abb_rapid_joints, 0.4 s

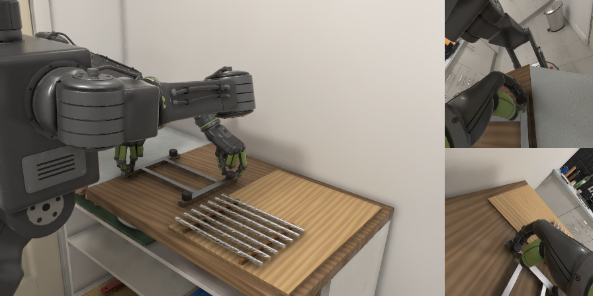R joints 86 3 -107 66 69 -101 139, 549 -77 34, 0 0 -100, 26 -97 0, 18, tips 15 30 124, 24 64 125, 6 64 125, -10 43 56, -22 42 51. L joints 88 36 -109 90 125 -83 -114, 383 154 33, -1 -1 -100, 94 35 -1, 18, tips 15 -31 123, 24 -63 125, 6 -65 124, -10 -42 56, -22 -42 51. Torso joints 405. Base. Camera -285 -731 524, 72 59 -37, 65 -76 4
T_ROB_R: MoveAbsJ [86.1,3.5,-106.8,65.8,68.8,-100.8,138.7], vmax, fine, tool0;
T_ROB_R: g_MoveTo 18.3;
T_ROB_R: Set_thumb [14.9,30.4,123.8];
T_ROB_R: Set_index [24.4,63.9,125.1];
T_ROB_R: Set_middle [6.2,63.6,125.2];
T_ROB_R: Set_ring [-10.0,42.6,55.9];
T_ROB_R: Set_little [-21.9,42.0,50.7];
T_ROB_L: MoveAbsJ [88.3,35.9,-108.7,90.1,124.7,-82.9,-113.8], vmax, fine, tool0;
T_ROB_L: g_MoveTo 17.6;
T_ROB_L: Set_thumb [14.9,-31.3,123.3];
T_ROB_L: Set_index [24.4,-63.0,125.1];
T_ROB_L: Set_middle [6.2,-64.8,124.4];
T_ROB_L: Set_ring [-9.8,-42.4,55.9];
T_ROB_L: Set_little [-22.3,-42.2,50.7];
Set_torso [405.0];
Set_base [0.0,0.0,0.0];

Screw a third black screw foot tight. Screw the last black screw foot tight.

T_ROB_R: MoveAbsJ [86.2,3.8,-106.8,66.5,68.7,-100.8,138.6], vmax, fine, tool0;
T_ROB_R: g_MoveTo 20.7;
T_ROB_R: Set_thumb [15.1,28.2,123.9];
T_ROB_R: Set_index [24.5,66.1,125.2];
T_ROB_R: Set_middle [6.3,65.8,125.2];
T_ROB_R: Set_ring [-10.5,42.3,56.0];
T_ROB_R: Set_little [-21.2,41.6,50.8];
T_ROB_L: MoveAbsJ [88.3,35.8,-108.7,90.1,124.7,-82.8,-113.7], vmax, fine, tool0;
T_ROB_L: g_MoveTo 20.5;
T_ROB_L: Set_thumb [14.8,-29.0,123.5];
T_ROB_L: Set_index [24.0,-65.7,125.1];
T_ROB_L: Set_middle [5.6,-66.9,124.6];
T_ROB_L: Set_ring [-9.9,-41.9,56.6];
T_ROB_L: Set_little [-22.0,-42.2,50.6];
Set_base [0.1,0.0,0.0];
